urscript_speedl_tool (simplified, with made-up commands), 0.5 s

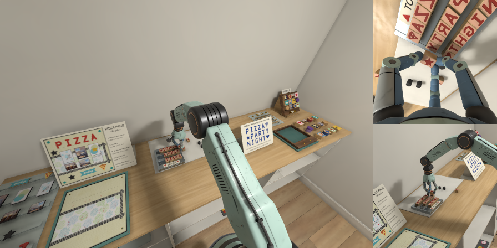R -50 655 595, 0 100 0, -36 0 93, 20, tips 0 -35 146, 8 5 146, -8 5 145. Base. Camera 736, 0 62 79, 100 0 0

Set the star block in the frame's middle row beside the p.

speedl(in_tool([0.217, -0.004, 0.005, 0.00, 0.00, 0.00]), a=5)
rq_move(246)
set_thumb([0.000, 0.000, 0.000])
set_index([0.000, 0.000, 0.000])
set_middle([0.000, 0.000, 0.000])
set_base([0.000, 0.000, 0.000])
